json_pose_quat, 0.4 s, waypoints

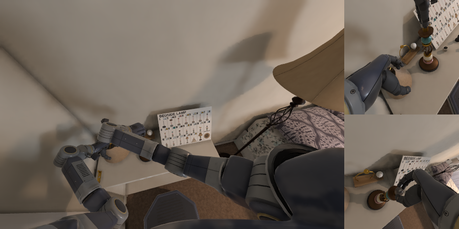R 483 99 295, 0 0 -100, 64 -77 0, 21, tips 15 27 124, 24 62 125, 6 63 125, -10 42 56, -22 41 51. L 454 272 223, -9 -19 -98, -90 43 0, 64, tips 15 -7 125, 24 -87 126, 6 -86 125, -10 -40 66, -21 -39 60. Base. Camera 110 -14 902, 62 -15 -77, -23 -97 0
{"right": {"position": [0.483, 0.099, 0.295], "rotation": [0.002, 0.940, 0.341, 0.002], "gripper": 0.021, "thumb": [0.015, 0.027, 0.124], "index": [0.024, 0.062, 0.125], "middle": [0.006, 0.063, 0.125], "ring": [-0.010, 0.042, 0.056], "little": [-0.022, 0.041, 0.051]}, "left": {"position": [0.454, 0.272, 0.223], "rotation": [0.088, 0.532, -0.840, 0.058], "gripper": 0.064, "thumb": [0.015, -0.007, 0.125], "index": [0.024, -0.087, 0.126], "middle": [0.006, -0.086, 0.125], "ring": [-0.010, -0.040, 0.066], "little": [-0.021, -0.039, 0.060]}, "base": [0.000, 0.000, 0.000]}

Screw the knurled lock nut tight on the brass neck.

{"right": {"position": [0.481, 0.098, 0.296], "rotation": [0.001, 0.941, 0.338, -0.003], "gripper": 0.006, "thumb": [0.015, 0.036, 0.122], "index": [0.022, 0.056, 0.123], "middle": [0.006, 0.056, 0.123], "ring": [-0.010, 0.043, 0.056], "little": [-0.021, 0.041, 0.052]}, "left": {"position": [0.453, 0.271, 0.223], "thumb": [0.015, -0.008, 0.125], "middle": [0.006, -0.087, 0.125]}}
